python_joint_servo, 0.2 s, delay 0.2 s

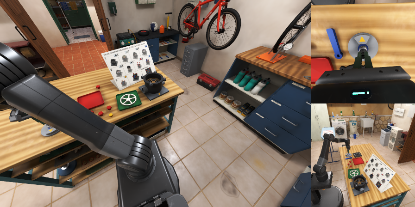R joints -57 44 67 0 69 44, 436 452 71, 0 0 -100, -22 97 0, 8. Torso joints 386. Base. Camera -95 -26 586, 62 -24 -74, -36 -93 0
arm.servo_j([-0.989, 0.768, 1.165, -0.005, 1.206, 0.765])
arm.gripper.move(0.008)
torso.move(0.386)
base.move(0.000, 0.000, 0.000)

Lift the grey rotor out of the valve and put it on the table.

arm.servo_j([-0.988, 0.769, 1.168, -0.004, 1.203, 0.763])
arm.gripper.move(0.028)
